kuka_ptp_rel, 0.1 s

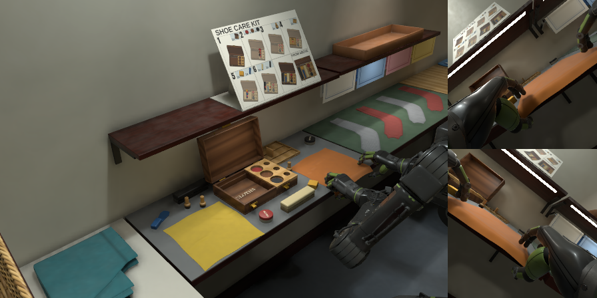R joints 11 47 -58 120 -52 -51 93, 451 -148 -5, 70 11 -71, 70 10 71, 51, tips 15 13 124, 24 80 125, 7 80 125, -10 40 66, -21 39 60. L joints 26 36 -77 116 -50 -67 91, 454 66 -4, 70 -10 -71, -70 9 -71, 52, tips 15 -13 124, 24 -80 125, 6 -80 125, -10 -40 66, -21 -39 60. Torso joints 375. Base. Camera -309 1176 913, 69 -54 -48, -64 -77 -6

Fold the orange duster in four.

R: PTP_REL {A1 -0.10, A2 0.10, A3 0.03, A4 0.22, A5 0.02, A6 -0.09, A7 -0.07}
R: GRIP(45.8)
R: SET_thumb({thumb_x 0.0, thumb_y 2.5, thumb_z 0.0})
R: SET_index({index_x 0.1, index_y -3.0, index_z 0.0})
R: SET_middle({middle_x 0.0, middle_y -2.3, middle_z 0.5})
L: PTP_REL {A1 0.00, A2 0.01, A3 0.02, A4 0.13, A5 0.05, A6 -0.07, A7 -0.11}
L: GRIP(46.2)
L: SET_thumb({thumb_x 0.0, thumb_y -2.5, thumb_z 0.0})
L: SET_index({index_x 0.0, index_y 2.8, index_z -0.3})
L: SET_middle({middle_x 0.0, middle_y 2.6, middle_z 0.0})
